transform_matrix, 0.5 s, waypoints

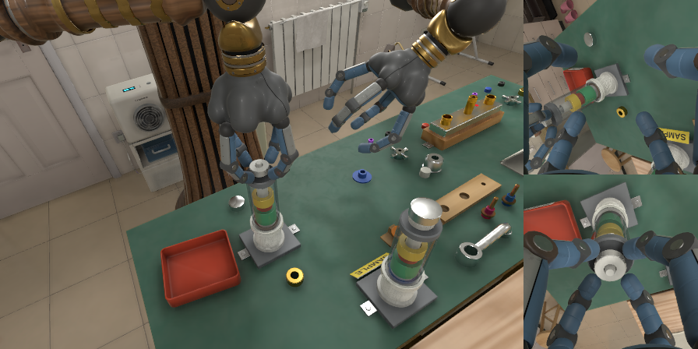R 721 9 235, 0 0 -100, 83 56 0, 41, tips 0 -30 179, 31 0 179, 0 31 179, -30 0 179. L 642 230 209, -22 -64 -74, -50 72 -48, 100, tips 0 60 179, 60 0 179, 0 -59 179, -59 0 179. Base. Camera 1146 -83 601, -73 16 -67, 30 95 -10
right matrix: -0.561 0.828 0.002 0.721 0.828 0.561 0.001 0.009 0.000 0.002 -1.000 0.235; gripper: 0.041; thumb: 0.000 -0.030 0.179; index: 0.031 0.000 0.179; middle: 0.000 0.031 0.179; ring: -0.030 0.000 0.179
left matrix: -0.836 -0.504 -0.218 0.642 -0.268 0.721 -0.639 0.230 0.479 -0.475 -0.738 0.209; gripper: 0.100; thumb: 0.000 0.060 0.179; index: 0.060 0.000 0.179; middle: 0.000 -0.059 0.179; ring: -0.059 0.000 0.179
base: 0.000 0.000 0.000

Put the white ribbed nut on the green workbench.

right matrix: 0.346 0.938 -0.002 0.721 0.938 -0.346 0.002 0.008 0.002 -0.002 -1.000 0.234; gripper: 0.042; middle: 0.000 0.030 0.179
left matrix: -0.836 -0.504 -0.218 0.642 -0.269 0.721 -0.638 0.230 0.479 -0.475 -0.738 0.208; middle: 0.000 -0.060 0.179; ring: -0.060 0.000 0.179
